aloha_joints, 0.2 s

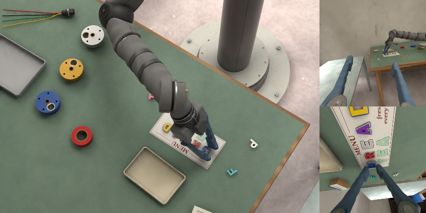R joints 25 48 -15 94 -146 95 129, 590 -386 849, 38 28 -88, -59 81 0, 23. L joints -7 59 -18 140 80 -16 141, 415 105 1029, 56 -83 -7, -80 -51 -32, 124. Camera 1026 -619 2265, -39 10 -91, 33 94 -4
[-0.125, 1.031, -0.315, 2.446, 1.389, -0.274, 2.465, 1.00, 0.431, 0.832, -0.263, 1.635, -2.550, 1.663, 2.256, 0.19]

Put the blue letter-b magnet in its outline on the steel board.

[-0.124, 1.031, -0.316, 2.446, 1.389, -0.274, 2.465, 1.00, 0.424, 0.826, -0.262, 1.628, -2.551, 1.651, 2.253, 0.11]
